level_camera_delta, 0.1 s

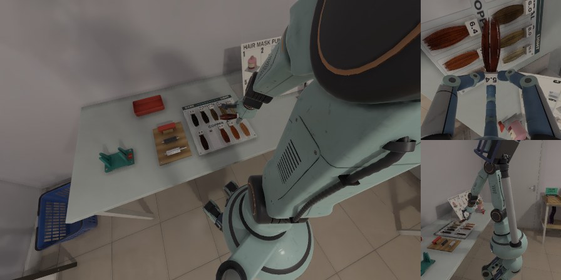R 142 498 433, -1 92 39, 48 -34 81, 20, tips 0 -20 145, 18 11 145, -11 7 142. Base. Camera 598, 0 86 52, 100 0 0

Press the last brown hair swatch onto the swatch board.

R470500495496456487485t500518491i479481484m513494493 B500500500
